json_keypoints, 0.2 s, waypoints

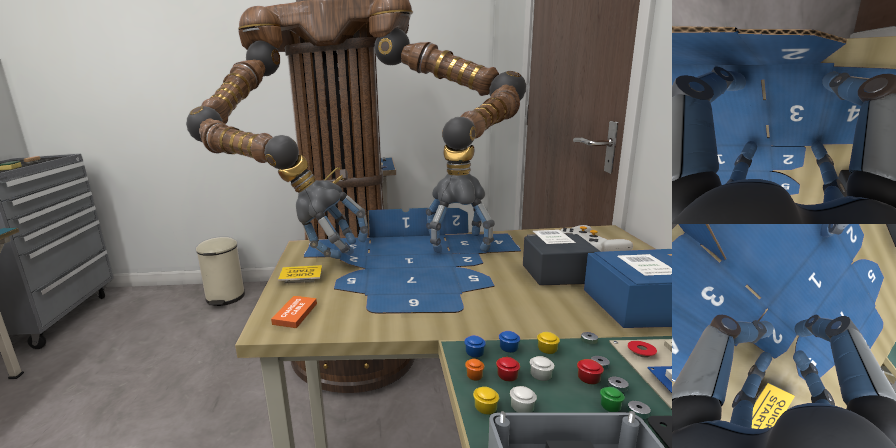R 759 91 58, 2 52 -85, 100 -3 0, 50, tips 0 -35 179, 35 0 179, 0 35 178, -42 0 181. L 653 379 21, 0 0 -100, -69 73 0, 144, tips 0 82 179, 81 0 179, 0 -81 179, -82 1 179. Base. Camera 1779 182 440, -95 -11 -31, -9 99 -8
{"right": {"points": [757.0, 28.3, 160.4, 724.1, 92.0, 58.0, 793.9, 90.0, 58.1], "thumb": [0.0, -34.7, 179.0], "index": [34.7, -0.1, 178.9], "middle": [-0.1, 34.8, 178.4], "ring": [-42.0, 0.1, 181.0]}, "left": {"points": [652.6, 379.8, 140.7, 596.5, 439.0, 20.5, 709.1, 320.0, 21.0], "thumb": [0.0, 82.0, 178.9], "index": [81.2, 0.1, 178.9], "middle": [-0.1, -81.5, 178.6], "ring": [-82.0, 0.6, 178.7]}, "base": [0.0, 0.0, 0.000]}

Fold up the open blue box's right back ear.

{"right": {"points": [757.1, 50.4, 181.0, 723.5, 115.0, 79.3, 793.8, 113.1, 79.2], "thumb": [0.0, -34.5, 179.2], "index": [35.1, 0.0, 179.1], "middle": [-0.1, 35.1, 178.6], "ring": [-31.0, -0.2, 178.4]}, "left": {"points": [650.8, 378.5, 128.3, 594.5, 437.6, 8.2, 707.2, 319.0, 8.4], "thumb": [0.0, 81.3, 179.2], "index": [86.3, -1.2, 179.9], "middle": [-0.2, -81.6, 178.6], "ring": [-84.3, 0.7, 179.0]}, "base": [0.0, 0.1, 0.000]}
